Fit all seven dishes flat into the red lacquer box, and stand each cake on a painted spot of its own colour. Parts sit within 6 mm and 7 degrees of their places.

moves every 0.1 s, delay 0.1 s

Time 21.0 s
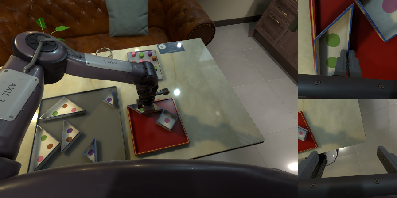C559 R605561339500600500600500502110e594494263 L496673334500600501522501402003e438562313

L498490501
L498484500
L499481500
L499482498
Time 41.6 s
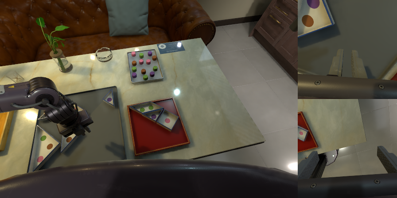C559 R606561338500600500600500502110e595494263 L426660302500600500585499553014e374554269

L437500483500512500500
L438500484500512500500
L438499484500512501500
L439500484500511501500
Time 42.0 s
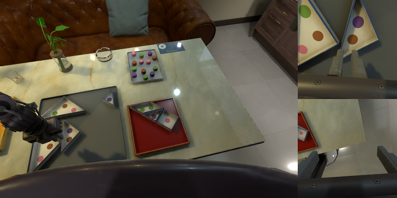C559 R606561339500600500600500502110e595494263 L398660296501600500593499537014e367556240

L444501485500510500500
L451501487500508500500e504504478
L462503490500505501500
L473504492500503501500
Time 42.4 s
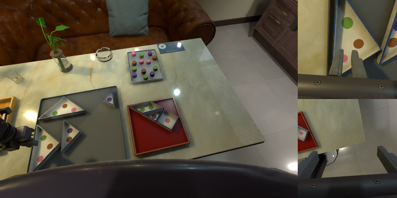C559 R606560339500600500600500502110e595494263 L374661290501600500597499524014e369557225

L486502495
hold
hold
hold
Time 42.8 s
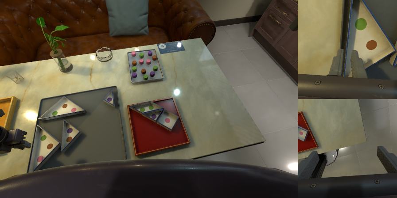C559 R606560339500600500600500502110e595494263 L369662288500600500597500522014e369557223

hold
hold
L502499500
L503499501
hold
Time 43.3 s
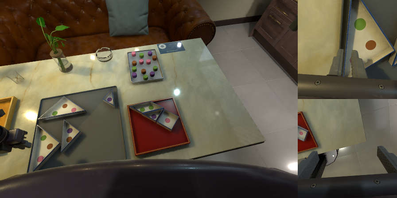C559 R606560339500600500600500502110e595494263 L369662289500600500597500522014e369557223

hold
hold
L499508498
L497518498
L498522498
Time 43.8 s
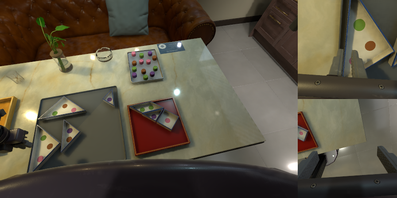C559 R606560339500600500600500502110e595494263 L369663289500600500597500523014e369557224

L499520498
L500516499
L500511499
L501505499
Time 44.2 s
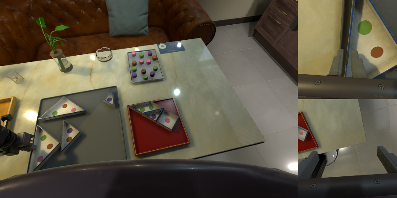C559 R606560339500600500600500502110e595494263 L368672288500600500597500523014e368556230

hold
hold
L500499499500501500486
hold
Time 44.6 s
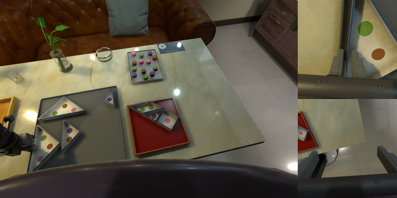C559 R606560339500600500600500502110e595494263 L369674288500600500597500523014e368556231

hold
hold
hold
hold
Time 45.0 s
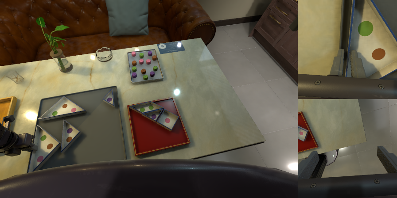C559 R606560339500600500600500502110e595494263 L368674288500600500598500522005e368556231

hold
hold
L501488499
L503477500
L511470502
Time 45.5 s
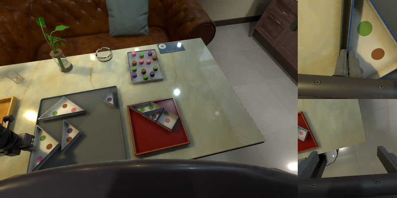C559 R606560339500600500600500502110e595494263 L369672288500600500598500522002e368556229

L522468504
L539476508
L553487511
L559494513
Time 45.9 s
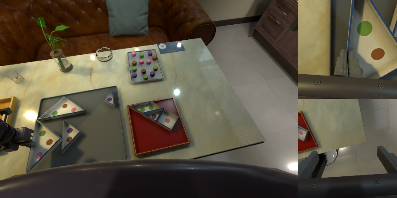C559 R606560339500600500600500502110e595494263 L378660291500600500598500522002e368556226

L560497513500500499500
L560498512
L560499511
L560499512e509500560
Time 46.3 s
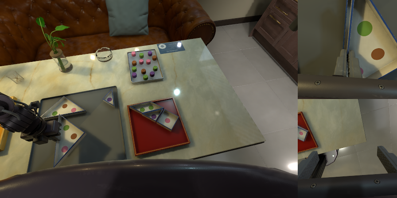C559 R606560339500600500600500502110e595494263 L404659296500600500598500522002e367556242

L560499512
L559498513
L559498512
L560498512e535504560
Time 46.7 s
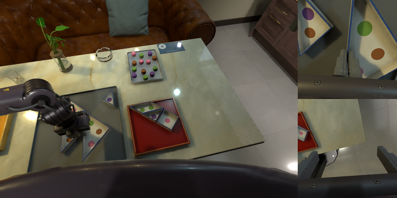C559 R606561338500600500600500502110e595494263 L431659302500600500598500522002e374557269

L559499512e542505556
L559500512e547507550
L558501511e549507543
L551503510501501499500e544509532
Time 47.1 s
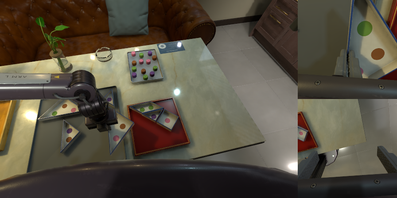C559 R606560338500600500600500502110e595494262 L457659307500600500598500522002e392560294

L543505509e539510523
L532507506
L521507504
L510504501
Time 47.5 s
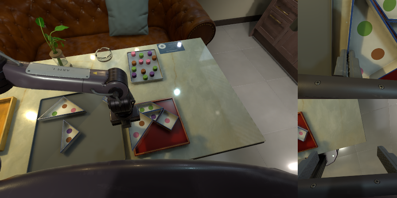C559 R605561338500600500600500502110e594494262 L476662312500600500598500521002e409563305

hold
hold
hold
hold
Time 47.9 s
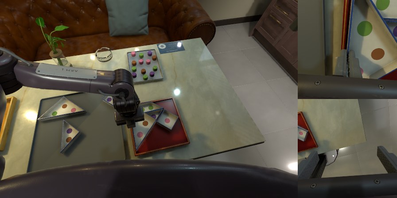C559 R605561338500600500600500502110e595494262 L479663312500600500598500521002e412565306

hold
L498499499
hold
L498499499
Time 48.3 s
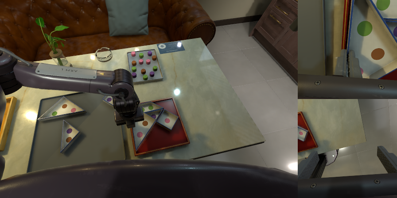C559 R605561338500600500600500502110e594494262 L479663312500600500598500521002e412565306

hold
hold
hold
L500506500
L500512501500499500500
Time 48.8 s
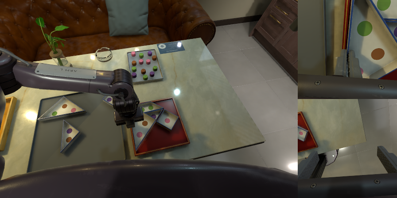C559 R605561338500600500600500502110e595494262 L479663312500600500598500521002e411565306

L499514500
L499514499
L500512499
L499509499
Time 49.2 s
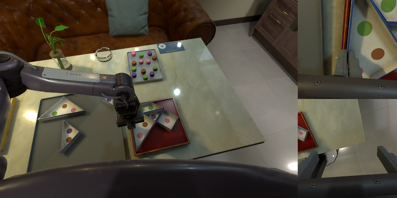C559 R605561338500600500600500502110e595494262 L479670313500600500598500522002e413568306

L498506500
L498504501
hold
L499500500500500500500
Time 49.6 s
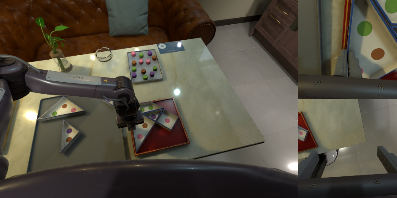C559 R605561338500600500600500502110e595494262 L479673313500600500598500522002e413570306

hold
hold
L499500500500500500511
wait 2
L499500499
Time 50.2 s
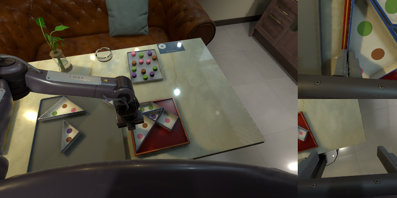C559 R605561338500600500600500502110e594494263 L479673313500600500598500522007e413570306

L499500498
hold
hold
hold
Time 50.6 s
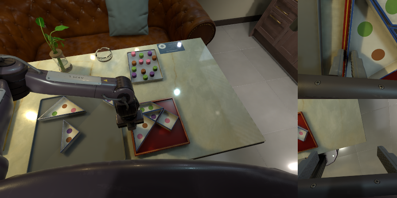C559 R605561338500600500600500502110e595494262 L478673313500600500598500522013e413570306

hold
L499490499
L497480500
L487473502500496500500
L474470503500491500500
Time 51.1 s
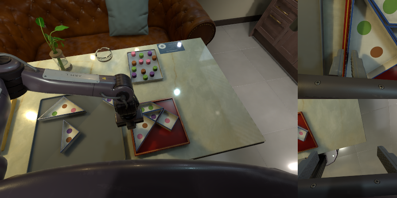C559 R605561338500600500600500502110e594494262 L478669313500600500598500522013e412568305

L458477506500485500500e464483482
L445488508500479500500e459487474
L440495510500473500500e458492468
L440499510500467500500e463496466
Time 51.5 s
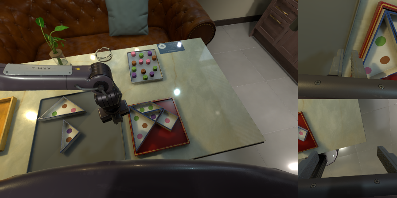C559 R605561338500600500600500502110e594494262 L461660316500600500590500543013e396561297

L440500510500465500500e469498466
L440500510500464500500e472496466
L440499510500464501500
L440499510500464501500
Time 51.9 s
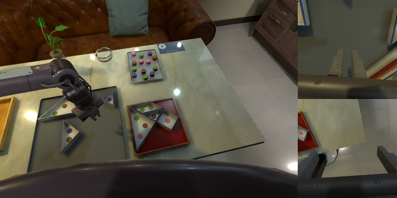C559 R606561338500600500600500502110e595494262 L434659321500600500556500583013e381559281

L440500510500465500500
L441500510500467500500
L444500509500472500500
L450501508500478501500
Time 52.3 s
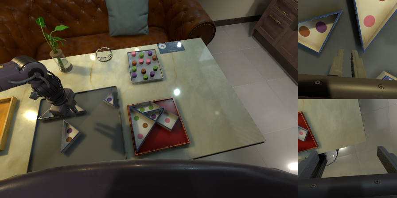C559 R606560338500600500600500502110e595494263 L408659326500600500505500600013e374558269

L461503506500485501500
L472504504500491500500
L486502502501496500500
hold
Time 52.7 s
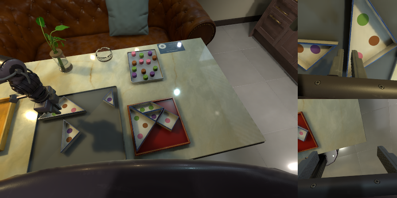C559 R606560338500600500600500502110e595494263 L390661329500600499479501598013e373559265

hold
L501499499500500501500
L500499499
L500504499e502498505
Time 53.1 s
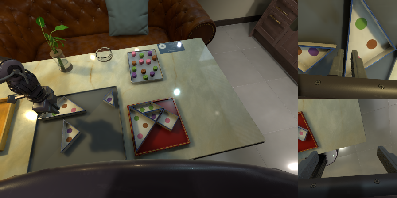C559 R606560338500600500600500502110e595494263 L389661330500600500479500598013e372559265

L499513499
L499520499
L500523498
L500519499
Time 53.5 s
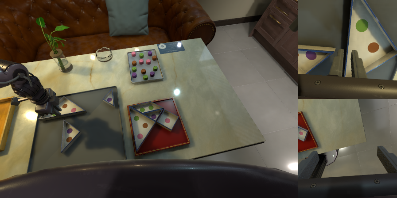C559 R606561338500600500600500502110e595494263 L388667330500600500479500598013e373560267

L501514499
L500509499
hold
hold
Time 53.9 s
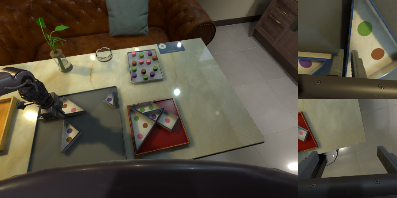C559 R606561338500600500600500502110e595494262 L388674330500600500479500598013e375562269

L501499499500499500486
hold
hold
hold
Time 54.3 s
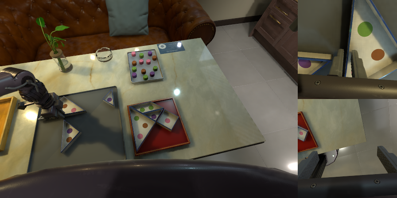C559 R606561338500600500600500502110e595494262 L388674330500600500478500597013e375563270

hold
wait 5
L501499499
hold
hold
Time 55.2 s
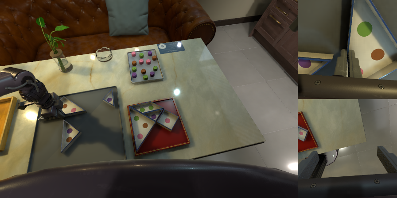C559 R606561338500600500600500502110e595494262 L388674330500600500478500597002e375563269

L501487499
L503476498
L512469496
L525468492
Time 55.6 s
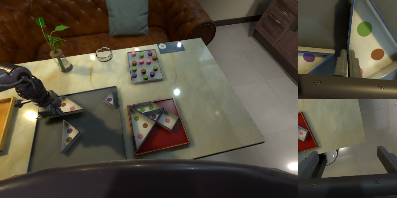C559 R606561338500600500600500502110e595494262 L390667329500600500478500597002e374561267

L541476487
L555488483e503498508
L560495482e507501516
L561498482e510504521
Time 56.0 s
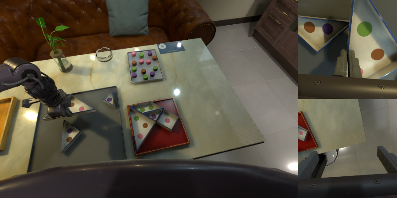C559 R606561338500600500600500502110e595494263 L409659323499600500478500597002e373559266

L560500481e513506525
L560499481500499500500e517507530
L560499481e522509534
L560500481e527511536
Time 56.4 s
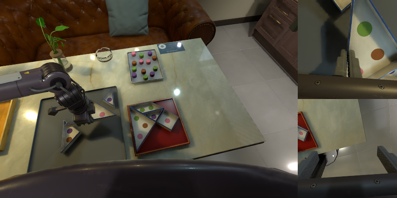C559 R606561338500600500600500502110e595494262 L436659315499600500477500597002e378561277

L560499481e532511537
L561499482501499499500e541502541
L560499481e549496542
L559499481e555496539
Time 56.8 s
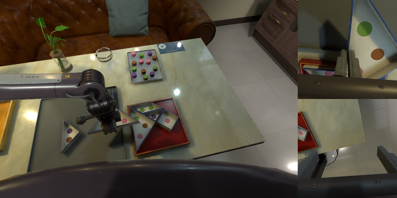C559 R606561338500600500600500502110e595494262 L463660307499600500476500597002e393564294

L559499481e561495534
L559499482500499500500e564496528
L559500481e567495521
L557501481e566498513
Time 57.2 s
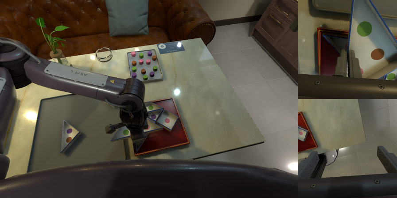C559 R605561338500600500600500502110e595494262 L489660299499600500475500597002e419562309

L552503483500500499500e556505505
L544506485e545509500
L531507489
L520508493
